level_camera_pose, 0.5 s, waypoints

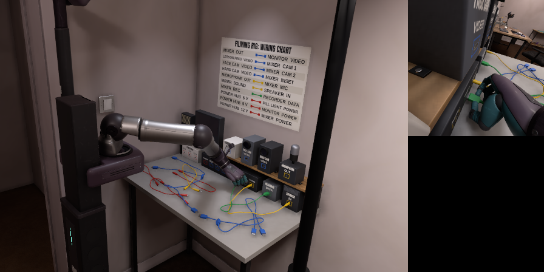R 234 834 1585, 33 90 27, 69 -3 -73, 4, tips 18 33 107, 18 60 109, 6 44 63, -10 42 57, -20 38 54. Base. Camera 858, 2 34 94, 100 -5 0
R559709646533590527569497427004t500500500i500500500m500500500r500500500l500500500 B500500500

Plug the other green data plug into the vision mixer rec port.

R561708649539588528561498421000t503525481i507472478r500499500l501500500
